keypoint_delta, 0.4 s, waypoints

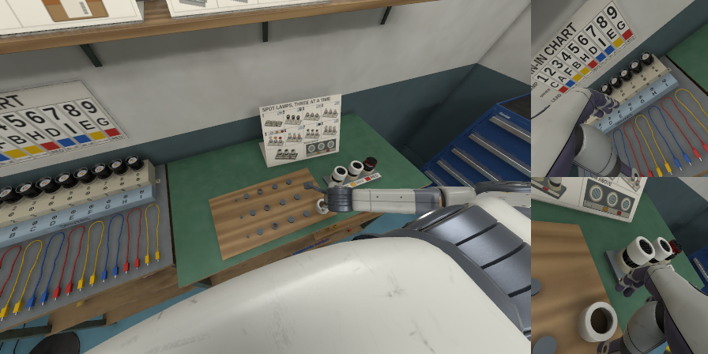R 257 660 346, 0 100 0, 48 0 88, 72, tips 15 3 125, 24 90 125, 6 91 125, -10 40 66, -21 39 60. L -571 344 89, 0 100 0, 37 0 -93, 96, tips 15 12 123, 21 -106 124, 4 -106 125, -13 -107 122, -28 -104 102. Base. Head -22 55. Camera 745, 0 82 57, 100 0 0

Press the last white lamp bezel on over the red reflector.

R499542500499501496503501504t500500500i500500500r500500500l500500500 L500500500 B500500500 E500500
